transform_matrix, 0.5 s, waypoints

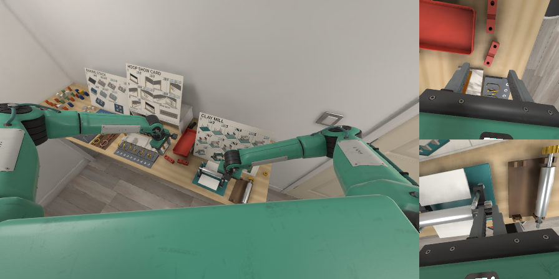R 391 -117 105, 1 1 -100, -44 -90 -1, 11. L 572 226 145, 0 -1 -100, -89 45 0, 68. Base. Camera 129 -5 840, 58 -4 -82, -6 -100 0
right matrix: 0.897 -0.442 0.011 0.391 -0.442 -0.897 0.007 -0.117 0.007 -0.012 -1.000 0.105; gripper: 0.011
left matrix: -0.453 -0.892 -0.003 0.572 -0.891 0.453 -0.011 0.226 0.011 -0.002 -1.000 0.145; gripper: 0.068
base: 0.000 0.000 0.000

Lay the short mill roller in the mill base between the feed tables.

right matrix: 0.897 -0.441 0.017 0.391 -0.441 -0.897 0.015 -0.117 0.009 -0.021 -1.000 0.079; gripper: 0.000
left matrix: -0.452 -0.892 -0.003 0.572 -0.892 0.452 -0.012 0.226 0.012 -0.002 -1.000 0.145
